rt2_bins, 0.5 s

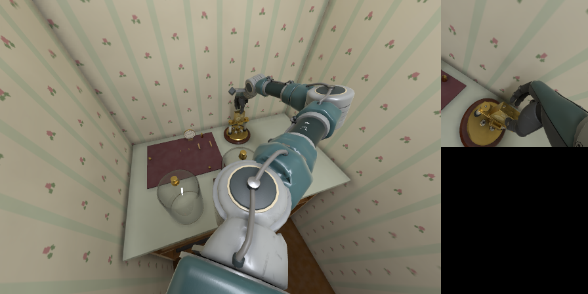R 184 -794 204, 0 -1 -100, 56 -83 1, 33, tips 15 23 124, 23 71 125, 6 71 125, -10 40 65, -21 39 59. Base. Head -73 49. Camera 73 -82 698, 20 -63 -75, -95 -30 0

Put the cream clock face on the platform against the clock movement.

0 194 162 117 128 128 128 164 128 128 128 128 128 128 128 128 128 128 128 128 128 128 128 128 128 128 128 128
